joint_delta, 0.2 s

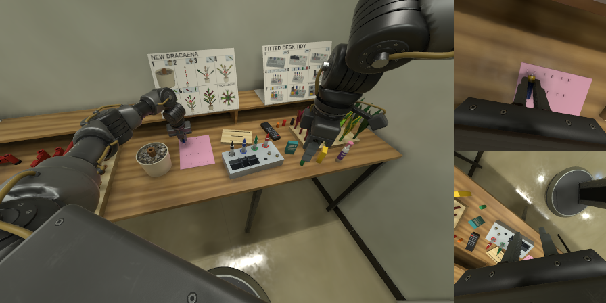R joints 127 8 -109 101 -69 33 93, 480 -59 313, 0 0 -100, -100 0 0, 36. L joints 68 44 -65 58 -77 -29 -49, 635 493 32, 22 15 -96, 58 -82 0, 13. Torso joints 674. Base. Head 22 47. Camera 124 30 630, 63 25 -73, 37 -93 0

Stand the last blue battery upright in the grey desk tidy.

R501500500500500500500500 L501526458622476508616487 B500500500 E500500
